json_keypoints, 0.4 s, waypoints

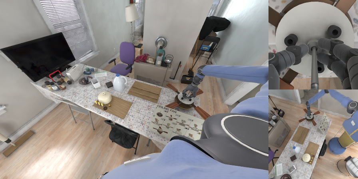R 512 -862 884, -1 0 -100, 80 60 -1, 15, tips 0 -20 176, 15 17 177, -15 18 177. Base. Head -23 46. Camera 126 -41 1700, 64 -27 -72, -39 -92 0
{"arm": {"points": [513.4, -862.4, 1003.7, 498.0, -872.7, 883.8, 526.4, -851.4, 883.6], "thumb": [0.0, -20.2, 176.0], "index": [15.2, 17.2, 177.1], "middle": [-15.2, 18.5, 177.1]}, "base": [0.0, 0.0, 0.000], "head": [-0.399, 0.799]}

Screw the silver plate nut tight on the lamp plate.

{"arm": {"points": [513.9, -860.7, 998.0, 502.7, -858.9, 878.1, 522.7, -861.6, 877.9], "thumb": [0.0, -15.2, 174.7], "index": [15.2, 15.8, 177.0], "middle": [-15.2, 15.8, 176.9]}, "head": [-0.397, 0.799]}
